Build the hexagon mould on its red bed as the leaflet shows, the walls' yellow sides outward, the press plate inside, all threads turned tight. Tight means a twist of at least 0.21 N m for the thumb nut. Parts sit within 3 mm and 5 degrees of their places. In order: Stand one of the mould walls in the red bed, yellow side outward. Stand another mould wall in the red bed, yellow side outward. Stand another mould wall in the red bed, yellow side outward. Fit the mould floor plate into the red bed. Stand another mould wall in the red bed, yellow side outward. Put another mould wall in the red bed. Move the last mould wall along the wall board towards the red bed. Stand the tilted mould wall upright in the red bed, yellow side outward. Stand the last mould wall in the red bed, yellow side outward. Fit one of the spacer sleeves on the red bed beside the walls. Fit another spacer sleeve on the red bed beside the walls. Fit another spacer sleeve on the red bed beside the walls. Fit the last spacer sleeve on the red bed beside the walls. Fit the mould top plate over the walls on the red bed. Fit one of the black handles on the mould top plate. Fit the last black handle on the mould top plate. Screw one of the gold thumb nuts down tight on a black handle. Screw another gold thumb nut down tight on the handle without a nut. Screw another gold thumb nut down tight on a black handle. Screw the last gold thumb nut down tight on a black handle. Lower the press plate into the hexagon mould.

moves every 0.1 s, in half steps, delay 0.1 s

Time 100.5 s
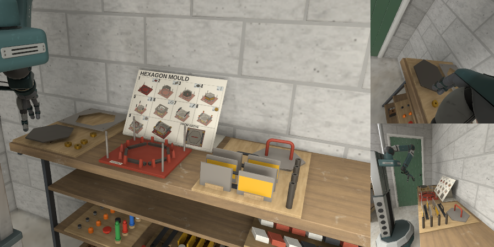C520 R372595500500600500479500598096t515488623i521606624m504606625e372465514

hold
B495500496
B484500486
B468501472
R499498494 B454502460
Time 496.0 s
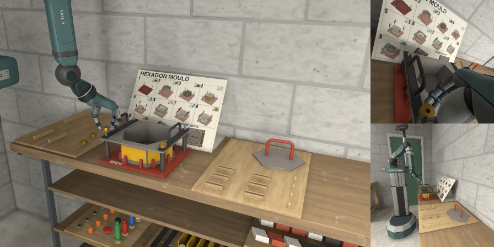C520 R430605517495599511591500541021t515527624i521563626m504562625e398466489

R500510500
R501510498
R501510498
R500510500
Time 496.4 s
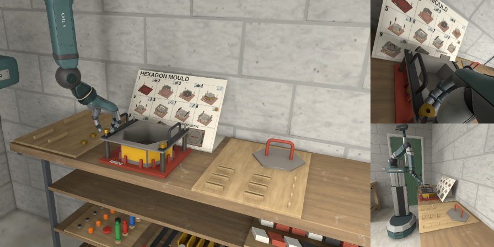C520 R431607517495599511591500541021t515527624i521563625m504562625e399468489

hold
R500502500
Rt501509498i500496499m500499499
Rt501508498
Rt501509499
R504502501t501507499
R521502496500504500500t500502500i500499500
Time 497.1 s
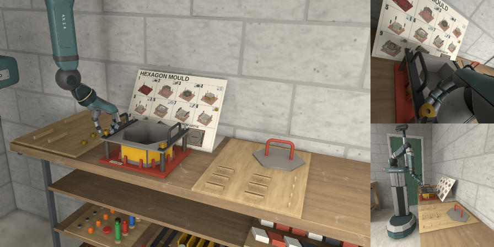C520 R431607517495599511591500541021t515526624i521563625m504561624e399468490

R536504495500506500500t500499499i500501500m500501500
R526502515501500498500t499499499i500504500m500504500
R505500536501492498500
R486500535501490498500
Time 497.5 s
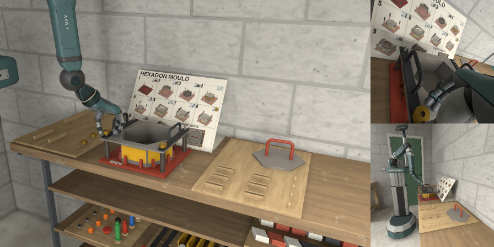C520 R434608518495599511592500540035t513513625i521564625m504563624e400469490

R478500519t504512499
R467500497500496500500t503512499
R456500485500496500500t502509499
R459500481t500504500
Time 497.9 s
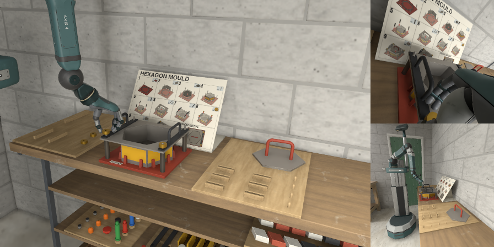C520 R429608520494599511590500544026t515524624i521566625m504565624e398469492

R471500478500500500500t500501500
R488502463499506502500m500490498
R504504448499512502500t499499500m500484497
R515504451500514503500m500479495
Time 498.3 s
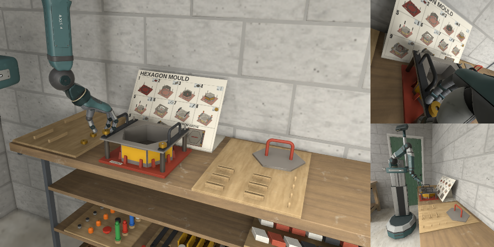C520 R426607517496599512590498543034t516526624i522570626m505579628e399468490

R520506460499512504500i497490498m500478494
R533504483498508503500i497484498m500485495
R544502505i498484497m500501500
R539500522500500500500i499490498m500507502
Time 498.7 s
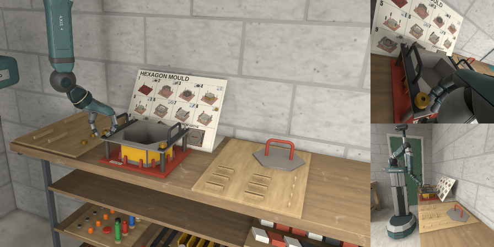C520 R431608512495599512593500537020t515526624i521566625m504556622e401469487

R524500528500496500500t500500501i500503500m500511503
R502500537500492500500i501507501
R489498547500490500500t503503500
R481502538501490498500t509506500
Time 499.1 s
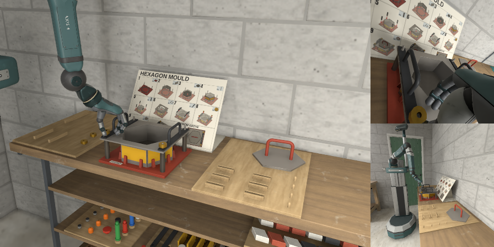C520 R434608517495599511592500540032t504520624i521566625m504567625e400469490

R479502521501494498500t516510500m500501500
R467500500t514516499
R456500485502498501500t508513498
R459498479t500503499
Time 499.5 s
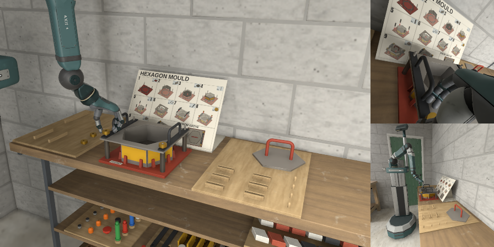C520 R429608520494599511590500544026t519527624i521568625m504568625e398469492

R473500479500500500500t496497501
R491502466500506500500t495496501m500492498
R505504451499512502500m500487497
R515504451499512502500m500483496
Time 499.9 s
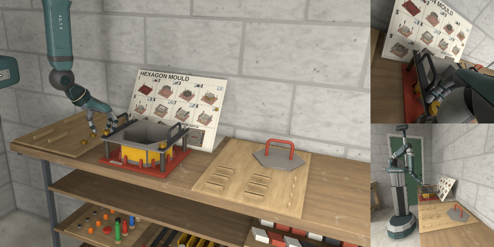C520 R426608516496599512591498542035t516526624i522572626m504580627e399468490

R522504461498510503500i498491499m500482496
R534502485499508502500i497485499m500488497
R544500508t500499500i498486498m500501500
R540498523500500500500m500506502
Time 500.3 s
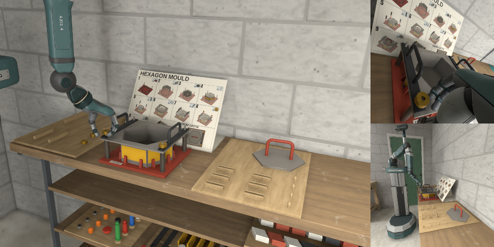C520 R431608512495599512593500537024t515526624i521568626m504561623e401469487

R524498528500496500500i501501500
R502500537500492500500i501504501
R489500547501490498500t503504500
R481500538501490498500t509507500m500501500
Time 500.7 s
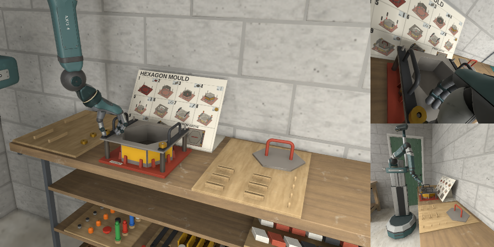C520 R434608517495599511592500540034t505518624i521567625m504567625e400469490

R479500521501494498500t514513500
R468502499500496500500t512517499
R458500483t506513498
R457498480t500502499
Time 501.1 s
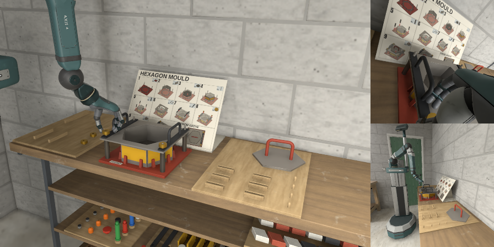C520 R429608520494599511590500544025t519528624i521568626m504568625e398469492

R470500480t496497500
R489502464500506500500t496495501m500493498
R506502449499512502500m500487497
R516504452499512502500m499483496
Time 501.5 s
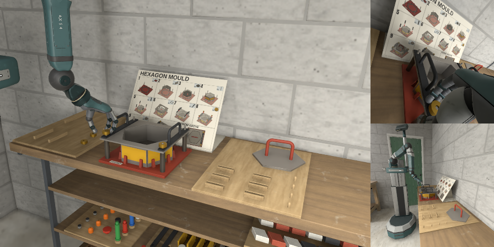C520 R426608516496599512590498543035t516527624i522573626m505581628e399468490

R523504463499510502500t499499500i498490498m500482495
R535502487499508502500i497485498
R544502505i498486498m500501501
R533500510m500505502
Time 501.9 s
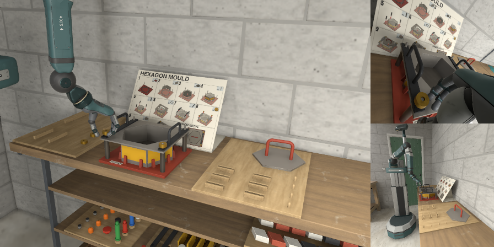C520 R431608512496599512593500537025t515525624i521568625m504562623e401469487

R515500504i500501500m500506502
Ri501504501
hold
R502500501
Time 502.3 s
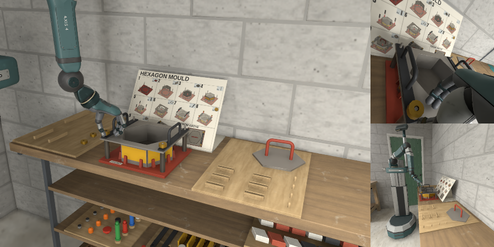C520 R434608513496599512593500537027t515525624i521567625m504568625e402469487

R506500512
R507500523500496500500
R498500539500492500500
R487500548500490500500
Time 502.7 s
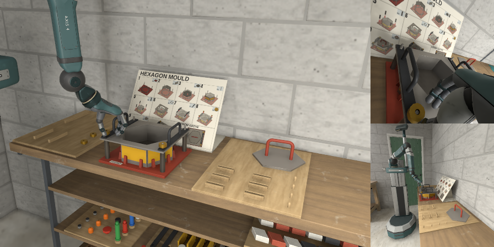C520 R435608515495599511592500538031t510522624i521568626m504568625e401469489

R479500537500490500500t510505500
R477500520501494498500t516511500
R469500501t514515499
R458500486503498500500t507512499
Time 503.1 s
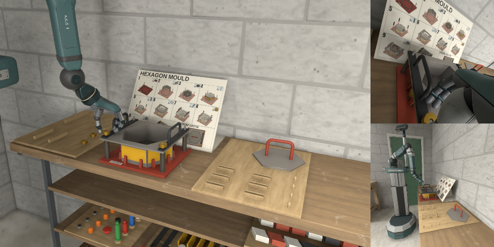C520 R431608521495599511590500544030t516523624i521568626m504568625e399469492

R459500479500498500500t500502500
R471500478500500500500t496498500
R491502466499506502500t495496501m500493499
R506504452499512502500m500487498
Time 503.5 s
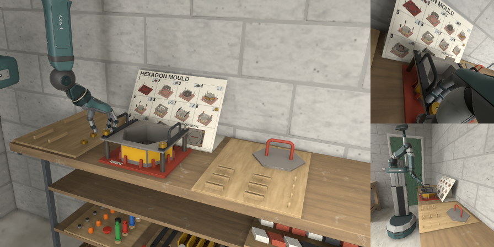C520 R425608518495599512590499544032t517528624i521568626m505580627e398468491

R516504452499512502500m499483496
R523504463499510502500m500482496
R534502485499508502500i497486497m500488496
R545500507i498486497m500501500
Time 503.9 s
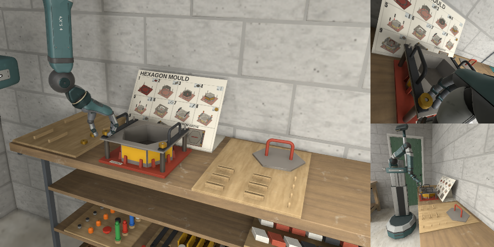C520 R429608511496599512593499538029t515525625i522574627m504563624e401469487

R540500523i499493498m500506501
R524500528500496500500i500501500m500506502
R501500538500492500500i501504501m500503501
R488498546500488500500t504503499
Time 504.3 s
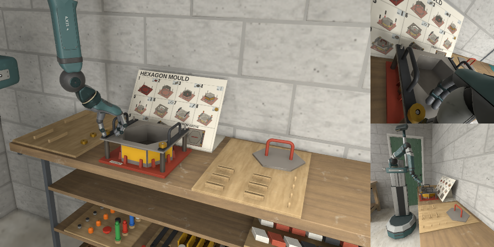C520 R435608515495599512592500538030t510521625i521566624m504567625e401470489

R479500537t510506499
R479500521501494498500t515512499
R470500500t512516498
R456500485501496498500t506512498
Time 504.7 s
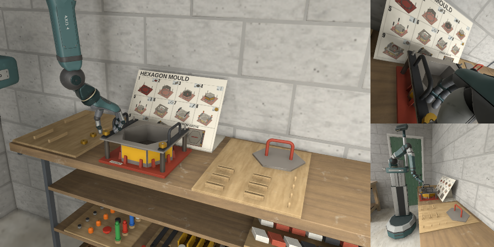C520 R431608521495599511590500544030t517523624i521569625m504568625e399469492

R457500480500498500500t499502500
R470500480500500500500t496497501
R489502464499508502500
R506502449499512502500t498497501m500488498
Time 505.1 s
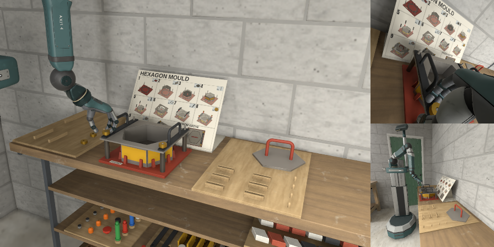C520 R425608518496599512590499544032t517528624i521569625m504580627e398468491

R516504452499512502500m500483496
R523504463499510502500t499499500i497491499m500482496
R535502487499508502500i497485498
R545502507i498486498m500501501
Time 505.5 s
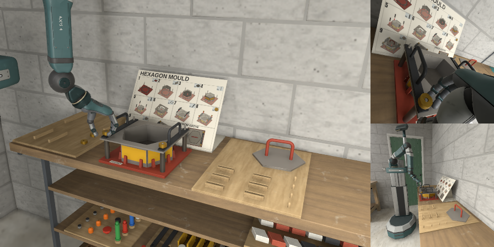C520 R429608511496599512593499538029t515526624i522574626m504564624e401469487

R539500522i499493499m500505501
R524500528500498500500i500501500m500506501
R502500537500492500500i501504501
R489500547500488500500t504503500
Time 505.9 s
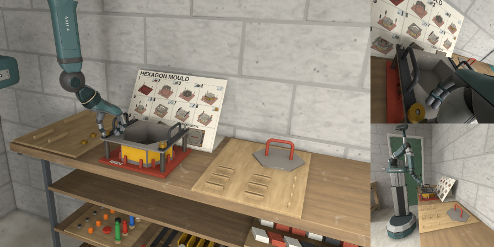C520 R435608515495599512593500538031t510521624i520565625m504568625e401470489

R481500538500490500500t510506500
R477500520t515511500
R467500500501498498500t513516499
R456500485501496498500t507513499
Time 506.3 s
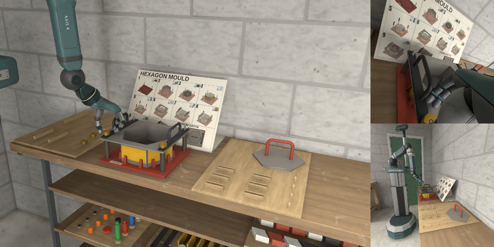C520 R431608521494599511590500543031t516523624i521568625m504569625e399469492

R457500480t500503500
R473500479500502500500t496497500
R491502466499508502500m500493499
R506504452499512502500t497497500m500488498
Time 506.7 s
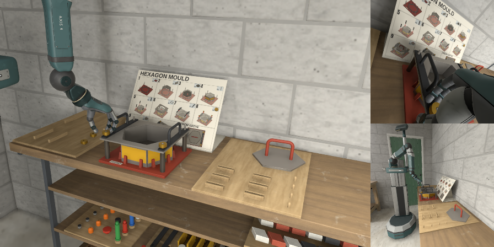C520 R425608518495599512590499544032t517528624i521569625m505579627e398469491

R516504452499512502500m499483497
R523504463498510503500i498491498m499482496
R534502485499508502500i497486498m500488497
R544500505i498486498m500501500
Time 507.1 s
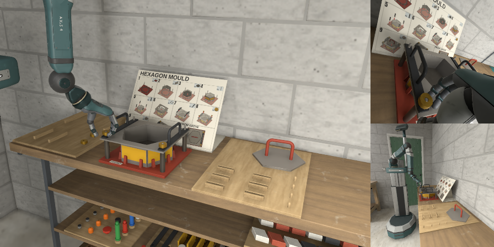C520 R429609511496599512593500538028t516526624i522574626m504563624e401469488

R534500511m500506501
Ri500501500
Rm500503501
Ri501504501
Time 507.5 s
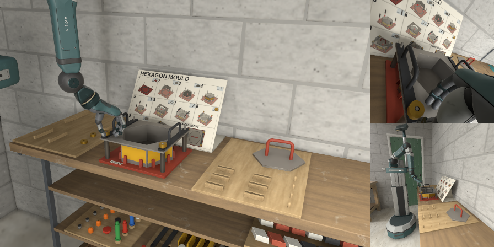C520 R435609513496599512593500537026t515526624i520565625m504568625e402470487

R502498501
R507498510
R509498522500498500500
R499498537500492500500
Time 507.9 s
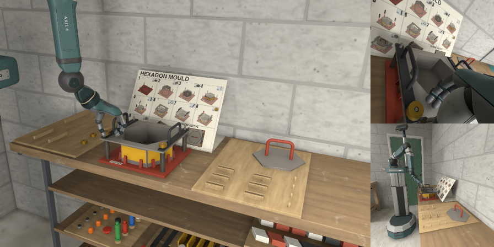C520 R435608514495599512593500537029t514524624i521568625m504568625e402470488

R488498549500490500500
R480500540500490500500t509504501
R476500522t516510501
R469500501501496498500t515515500
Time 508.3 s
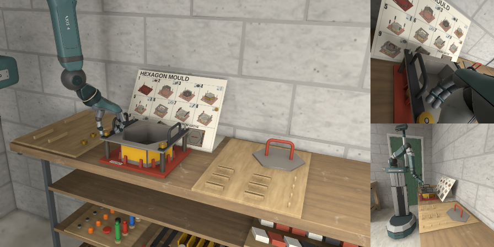C520 R432608521494599511590500543038t510515625i521568625m504568625e399469491

R456500485t508513498
R459500479t500503499
R471500478t496498500
R491502466499506502500t495496501
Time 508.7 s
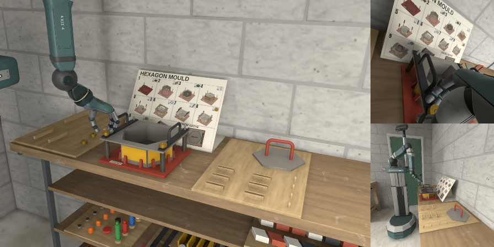C520 R425608519495599512590499544029t519529624i521568626m504577627e398469492

R505504451500512503500m500487497
R516504452500514503500m500483496
R523504463498510503500i497491499m500483496
R535502487499506502500i497485498m500489497
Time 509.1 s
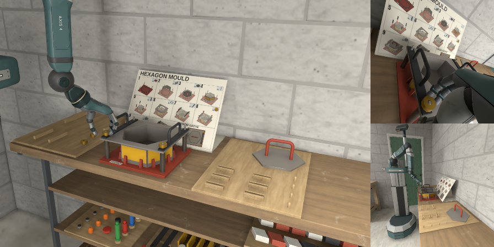C520 R428608512496599512592499538033t515525625i523579627m504568625e401469488

R544500508i498486497m500501500
R540500523i499494499m500505502
R524500528500498500500i500501501m500506502
R502498537500492500500i501504501
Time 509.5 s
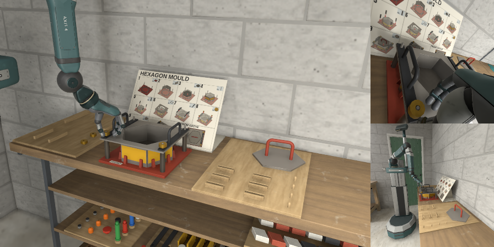C520 R435609514495599512593500537027t513524625i520564625m504566625e402470488

R488498546500488500500t504503499
R481500538500490500500t510506500
R479500521t515511500
R468500499501498498500t513516499
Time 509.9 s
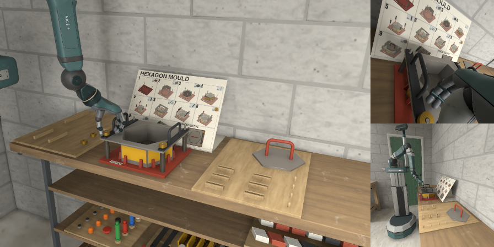C520 R432608521494599511590501543037t512516625i521568625m504568625e399470491

R456500485501498498500t507513498
R457500480t500502499
R469500484t496497500
R482502487499500502500m500493498
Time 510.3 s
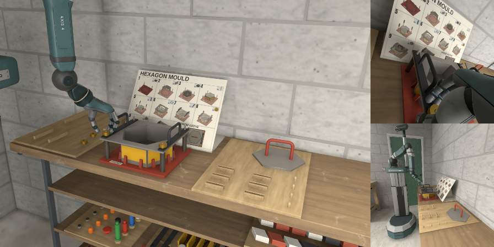C520 R425608519495599512590499544029t519529624i521568625m504577627e398469492

Rt497497501m500487497
Rm500484496
Rm500481495
R493502490m501479495
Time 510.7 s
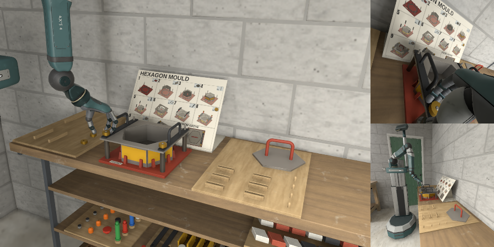C520 R425608518495599512590499544034t516525625i521568625m504580627e398469492

R500502470499508502500m501478494
R507502450499512502500m501476493
R515504451499514502500m499474492
R520504460498512503500i498493499m499474491
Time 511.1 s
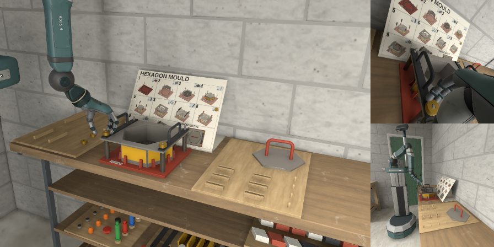C520 R427608515496599512591498541036t516525625i523577626m505575627e400469489

R532502481i497488498m500481492
R544500505499504502500i498487498m500505502
R541500521m500514506
R525500527500498500500i500501501m500514506
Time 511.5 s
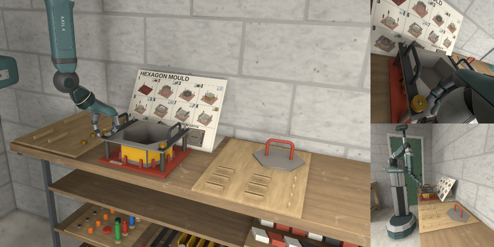C520 R434609513495599512593500536021t515525625i520566625m504557621e402469487

R502498537500492500500i501503501
R488498546501488498500m500503501
R481500538501490498500t508507499
R477500520501494498500t516509500
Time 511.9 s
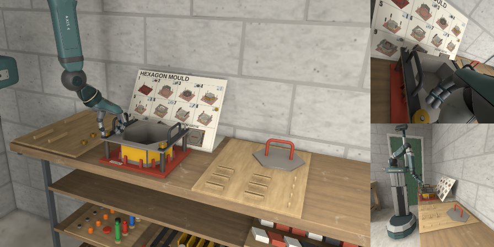C520 R433608519494599511591501542036t499517623i521568626m504568625e400470491

R468500503t520514500
R457500487500498500500t516515499
R460500480t504505500
R471500478500500500500t497498501
